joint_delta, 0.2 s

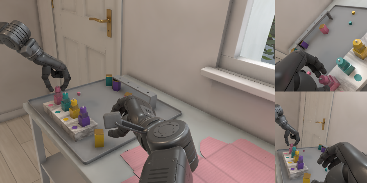R joints 57 78 -54 114 147 -38 -40, 430 -184 159, -9 71 -70, 66 57 50, 36, tips 15 21 124, 21 72 125, 4 72 125, -12 73 122, -28 75 109. L joints 96 63 -86 130 59 -70 58, 456 195 99, -1 0 -100, -97 25 1, 24, tips 15 -27 124, 24 -66 126, 6 -66 125, -10 -41 63, -21 -39 59. Torso joints 184. Base. Camera 149 -551 472, 62 65 -44, 74 -68 5

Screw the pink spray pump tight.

R498499499499501500498501t500500500i500500500m500500500r500500500l500500500 L504404491508434276831497t500498500i500503500m500501500r500501503l500500500 T501 B500500500
